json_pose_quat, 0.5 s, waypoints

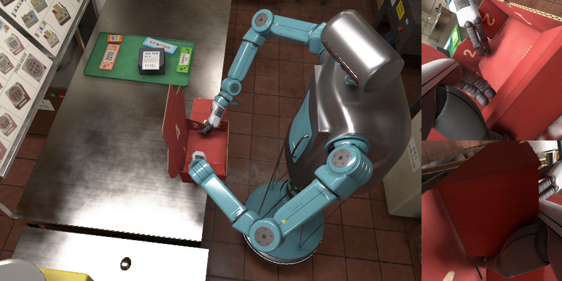R 482 -100 869, 58 16 -80, -3 98 18, 0, tips 13 42 124, 21 53 126, 4 54 126. L 489 114 909, 26 -2 -97, -5 100 -3, 57, tips 15 -13 125, 21 -86 125, 4 -84 125. Base. Camera 407 751 2115, 2 -54 -84, -99 -11 4
{"right": {"position": [0.482, -0.100, 0.869], "rotation": [0.307, 0.015, 0.948, 0.089], "gripper": 0.000, "thumb": [0.013, 0.042, 0.124], "index": [0.021, 0.053, 0.126], "middle": [0.004, 0.054, 0.126]}, "left": {"position": [0.489, 0.114, 0.909], "rotation": [0.129, -0.027, 0.991, -0.012], "gripper": 0.057, "thumb": [0.015, -0.013, 0.125], "index": [0.021, -0.086, 0.125], "middle": [0.004, -0.084, 0.125]}, "base": [0.000, 0.000, 0.000]}

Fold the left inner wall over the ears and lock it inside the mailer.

{"right": {"position": [0.479, -0.101, 0.859], "rotation": [0.311, 0.009, 0.946, 0.087], "thumb": [0.018, 0.073, 0.108], "index": [0.019, 0.031, 0.115], "middle": [0.005, 0.042, 0.120]}, "left": {"position": [0.489, 0.117, 0.928], "rotation": [0.122, -0.045, 0.977, -0.166], "gripper": 0.060, "thumb": [0.015, -0.009, 0.125], "index": [0.022, -0.084, 0.125]}}
